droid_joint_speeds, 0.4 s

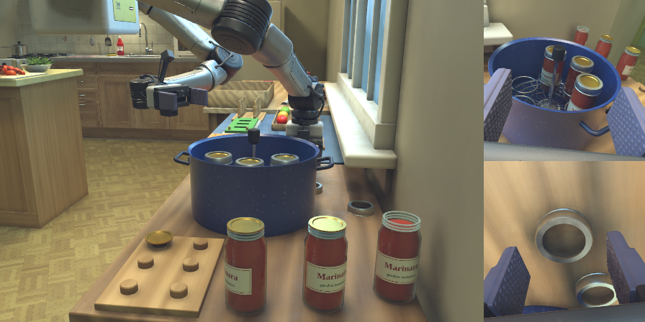R joints 71 9 -114 63 84 -58 -19, 551 -39 51, 0 0 -100, 98 -19 0, 70. L joints 51 5 -123 120 -51 -89 -84, 259 -134 229, 75 -66 0, -66 -75 0, 86. Torso joints 437. Base. Camera 401 -1168 378, -1 96 -28, 100 1 0

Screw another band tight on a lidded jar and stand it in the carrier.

[-0.01, -0.01, 0.01, -0.03, 0.01, 0.00, -0.03, 0.26, 0.00, 0.00, 0.00, 0.00, 0.00, 0.00, 0.00, 0.09, -0.001, 0.000, 0.000, 0.000]
